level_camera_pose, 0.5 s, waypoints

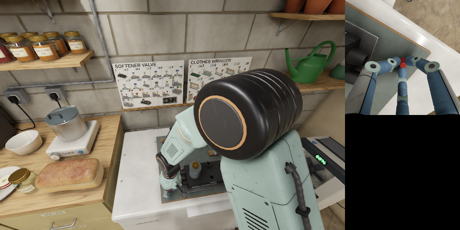R -12 669 277, 0 100 0, -99 0 -15, 10, tips 0 -12 147, 12 7 147, -11 6 148. Base. Camera 704, 0 63 78, 100 0 0
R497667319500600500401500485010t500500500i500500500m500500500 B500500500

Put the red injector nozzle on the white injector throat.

R497665319500600500401500485000t500504497i494497496m507496496
